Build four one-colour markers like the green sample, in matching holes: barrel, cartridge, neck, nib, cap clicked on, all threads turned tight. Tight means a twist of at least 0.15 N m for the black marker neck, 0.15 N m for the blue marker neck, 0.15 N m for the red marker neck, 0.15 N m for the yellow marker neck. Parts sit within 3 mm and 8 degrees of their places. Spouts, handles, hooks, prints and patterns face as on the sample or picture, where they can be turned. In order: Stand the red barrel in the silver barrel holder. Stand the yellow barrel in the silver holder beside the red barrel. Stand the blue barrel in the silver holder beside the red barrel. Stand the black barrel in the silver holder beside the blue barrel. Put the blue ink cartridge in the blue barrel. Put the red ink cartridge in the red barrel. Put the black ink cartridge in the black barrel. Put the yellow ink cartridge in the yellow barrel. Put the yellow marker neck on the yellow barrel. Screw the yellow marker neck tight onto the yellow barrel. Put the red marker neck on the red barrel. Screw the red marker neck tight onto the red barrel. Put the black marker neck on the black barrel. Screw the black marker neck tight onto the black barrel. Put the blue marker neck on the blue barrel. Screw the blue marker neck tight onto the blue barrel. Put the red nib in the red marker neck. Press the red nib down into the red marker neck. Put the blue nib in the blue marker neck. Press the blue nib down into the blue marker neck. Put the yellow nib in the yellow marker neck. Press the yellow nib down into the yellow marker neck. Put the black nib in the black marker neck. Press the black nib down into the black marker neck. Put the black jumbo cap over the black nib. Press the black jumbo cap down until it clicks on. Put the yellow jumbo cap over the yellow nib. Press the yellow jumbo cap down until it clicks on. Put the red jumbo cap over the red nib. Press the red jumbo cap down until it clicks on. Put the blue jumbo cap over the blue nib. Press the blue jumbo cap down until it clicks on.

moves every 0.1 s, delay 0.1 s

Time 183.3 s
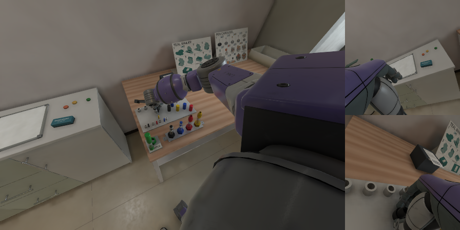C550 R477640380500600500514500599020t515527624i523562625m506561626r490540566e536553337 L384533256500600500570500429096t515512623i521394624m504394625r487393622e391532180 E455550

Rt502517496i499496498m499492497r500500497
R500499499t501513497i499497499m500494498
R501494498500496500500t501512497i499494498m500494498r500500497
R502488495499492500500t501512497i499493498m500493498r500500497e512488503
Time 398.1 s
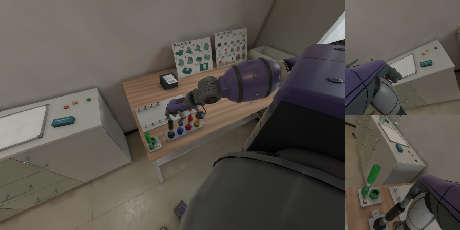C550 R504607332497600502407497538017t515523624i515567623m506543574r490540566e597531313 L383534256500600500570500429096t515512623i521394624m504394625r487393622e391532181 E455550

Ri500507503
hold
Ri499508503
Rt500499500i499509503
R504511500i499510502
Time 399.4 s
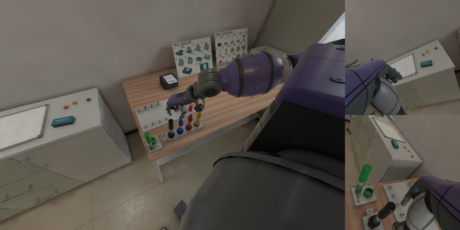C550 R505603337500600500410500544021t515522624i515573626m506543574r490540566e597530312 L383533256500600500570500429096t515512623i521394624m504394625r487393622e391532180 E455550

R504520542500510500500
R504523543500510500500
R505523543500510500500
R505524544500510500500
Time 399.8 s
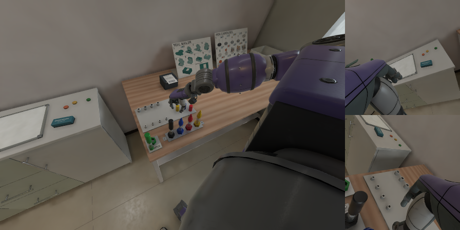C550 R508612356500600500418500557020t515522624i515572625m506543574r490540566e592532318 L383533256500600500570500429096t515512623i521394624m504394625r487393622e391532180 E455550

R504524543501510500500
R504524541501510500500
R504523538501510500500
R504521531500509500500
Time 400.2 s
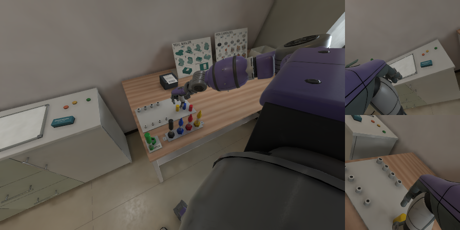C550 R510622374500600500428500569020t515522624i515572625m506543574r490540566e584534325 L383533256500600500570500429096t515512623i521394624m504394625r487393622e391532180 E455550

R503516520500507500500
R501509511
R500503504501501499500
hold
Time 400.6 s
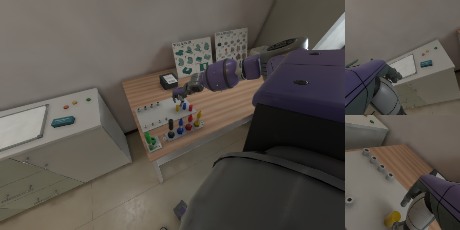C550 R510628382500600499434500575020t515522624i515572625m506543574r490540566e577537329 L383533256500600500570500429096t515512623i521394624m504394625r487393622e391532180 E455550

hold
R500506499
R500512499
R500514500500500501500
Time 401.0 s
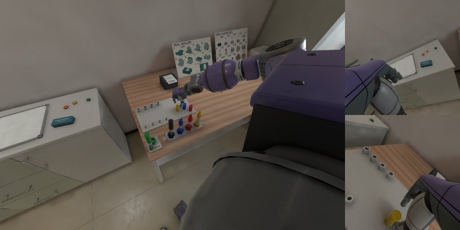C550 R511630382501600500434501575020t515522624i515572625m506543574r490540566e577538329 L383533256500600500570500429096t515512623i521394624m504394625r487393622e391532180 E455550

R500512500
R500510500
R500507499
R500504500
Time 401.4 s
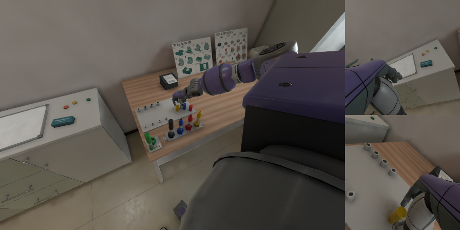C550 R510635382500600500434500575020t515522624i515572625m506543574r490540566e575540330 L383533256500600500570500429096t515512623i521394624m504394625r487393622e391532180 E455550

hold
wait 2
Rt500504500i500496500
hold
Ri500496500
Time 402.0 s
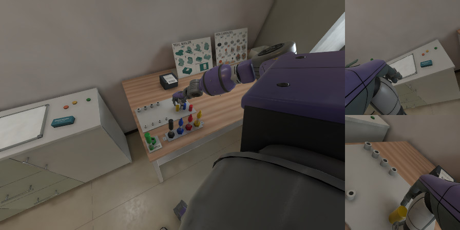C550 R510635382500600500434500575020t515523624i515571625m506543574r490540566e575540330 L383533256500600500570500429096t515512623i521394624m504394625r487393622e391532180 E455550

Rt500504500i500496500
Ri500496500
Rt500504500i500496500
Rt500504500i500496500
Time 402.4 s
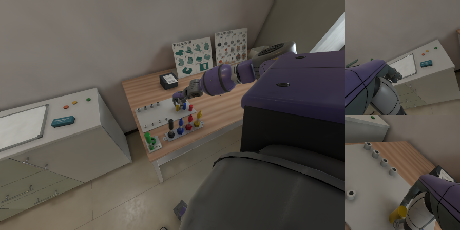C550 R510635382500600500434500575012t515528624i515566625m506543574r490540566e575540330 L383533256500600500570500429096t515512623i521394624m504394625r487393622e391532180 E455550

Rt501500500i500499500
Rt501505499i501494499m500500499r500500499
Rt501509497i502490497m500500497r500500497
Rt501512496i502488496
